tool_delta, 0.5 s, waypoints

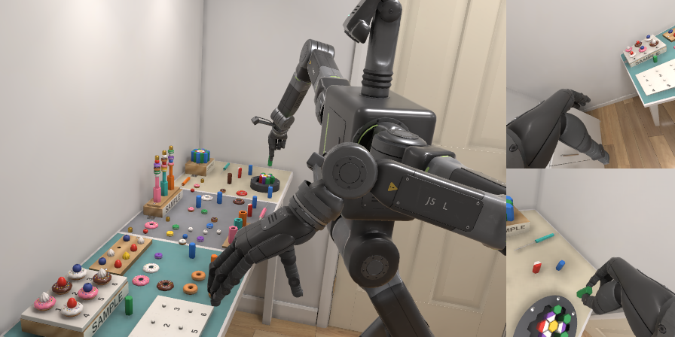R 117 591 1827, -4 100 3, -1 -3 100, 4, tips 15 32 124, 16 59 126, 7 45 63, -10 42 56, -22 41 51. L 33 390 576, 0 100 0, 100 0 8, 96, tips 15 12 123, 21 -106 124, 4 -106 125, -13 -107 122, -28 -104 102. Base. Camera 1503, 2 33 94, 100 -7 0

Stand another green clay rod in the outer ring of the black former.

R564440501502498519496t501509498i502490497m500500500r500500500l500500500 L500499500500500500500 B500500500
